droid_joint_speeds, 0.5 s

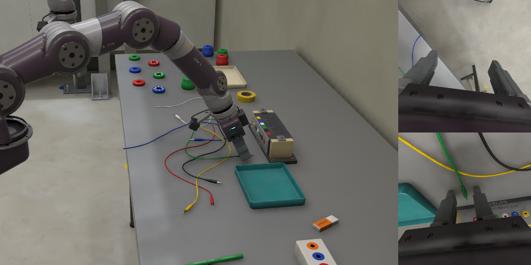R joints 28 69 -2 70 -26 20 44, 581 -507 19, 28 -33 -90, 76 65 0, 33. L joints -34 23 13 90 0 55 34, 411 -52 213, 0 0 -100, 0 100 0, 94. Torso joints 708. Camera -587 -1028 727, 77 44 -46, 51 -86 3

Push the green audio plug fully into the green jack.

[0.00, -0.07, -0.01, 0.05, 0.03, 0.03, -0.03, 0.62, 0.00, 0.00, 0.00, 0.00, 0.00, 0.00, 0.00, 0.00, 0.000]
